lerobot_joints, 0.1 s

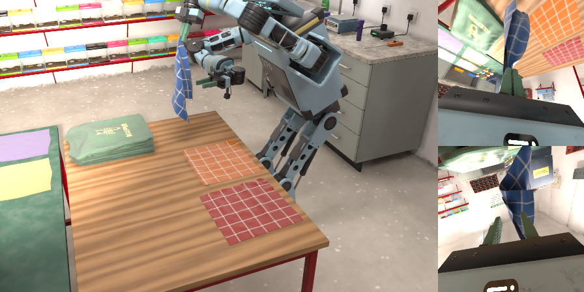R joints 99 22 -108 133 151 99 -83, 461 -5 1010, 96 28 4, -28 96 0, 39. L joints 150 5 -92 73 90 -108 97, 551 44 1238, 43 31 -85, -57 82 0, 2. Torso joints 417. Base. Camera 999 1635 1693, -30 -81 -50, -93 36 -2
{"right_j1.pos": 99.1, "right_j2.pos": 21.8, "right_j3.pos": -108.1, "right_j4.pos": 132.6, "right_j5.pos": 150.7, "right_j6.pos": 99.0, "right_j7.pos": -83.5, "right_grip.pos": 36, "left_j1.pos": 150.2, "left_j2.pos": 5.3, "left_j3.pos": -91.8, "left_j4.pos": 72.8, "left_j5.pos": 90.3, "left_j6.pos": -107.6, "left_j7.pos": 96.7, "left_grip.pos": 2, "t1.pos": 417.0, "forward.pos": 0.0, "left.pos": 0.0, "turn_left.pos": 0.0}

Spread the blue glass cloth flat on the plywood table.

{"right_j1.pos": 99.1, "right_j2.pos": 21.8, "right_j3.pos": -108.1, "right_j4.pos": 132.6, "right_j5.pos": 150.6, "right_j6.pos": 99.0, "right_j7.pos": -83.5, "right_grip.pos": 36, "left_j1.pos": 150.2, "left_j2.pos": 5.3, "left_j3.pos": -91.8, "left_j4.pos": 72.8, "left_j5.pos": 90.4, "left_j6.pos": -107.7, "left_j7.pos": 96.8, "left_grip.pos": 0, "t1.pos": 417.0, "forward.pos": 0.0, "left.pos": 0.2, "turn_left.pos": 0.0}
